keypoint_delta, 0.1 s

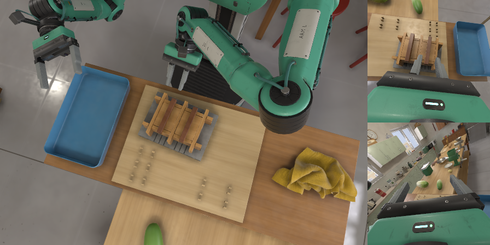R -341 646 276, 25 7 -97, -90 38 -20, 110. L -43 806 317, -28 72 -64, -92 0 40, 34. Camera 1051, -2 97 22, 100 2 0

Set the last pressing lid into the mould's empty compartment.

done
